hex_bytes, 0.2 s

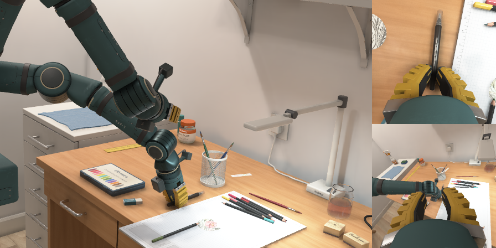R -31 338 1187, 28 40 87, 93 11 -35, 32. L 17 657 1385, 26 93 24, 67 0 -75, 11. Camera 672, 2 29 96, 100 -7 0

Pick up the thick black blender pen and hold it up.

800800800800800800A5D8187E97B17F281081AE4E
